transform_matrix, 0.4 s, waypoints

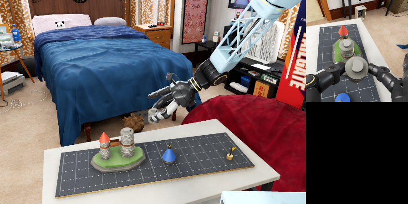R 658 370 214, 1 76 -64, 100 -1 1, 40, tips 0 -33 175, 30 103 173, 0 29 178, -30 99 175. Camera -224 386 706, 89 -1 -45, 0 -100 2
matrix: -0.001 1.000 0.012 0.658 0.644 -0.009 0.765 0.370 0.765 0.008 -0.644 0.214; gripper: 0.040; thumb: 0.000 -0.033 0.175; index: 0.030 0.103 0.173; middle: 0.000 0.029 0.178; ring: -0.030 0.099 0.175

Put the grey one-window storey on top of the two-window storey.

matrix: -0.194 0.954 -0.229 0.632 0.609 0.300 0.735 0.451 0.770 0.003 -0.639 0.212; gripper: 0.025; thumb: 0.000 -0.026 0.174; index: 0.030 0.108 0.170; middle: 0.000 0.018 0.175
